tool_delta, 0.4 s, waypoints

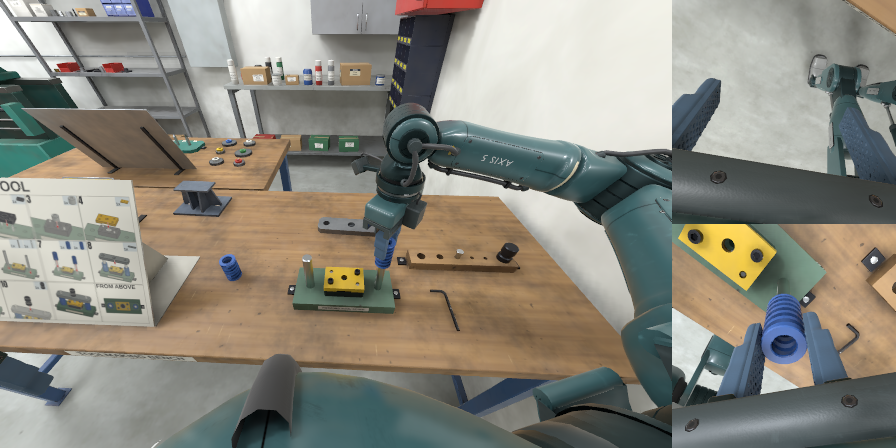R 94 311 290, 1 100 0, 63 0 78, 31. L -433 341 68, 0 100 0, 98 0 22, 97. Base. Head -13 41. Camera 475, 0 66 75, 100 0 0

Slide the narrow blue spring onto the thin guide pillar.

R500500543500500500490 B500500500 E500500
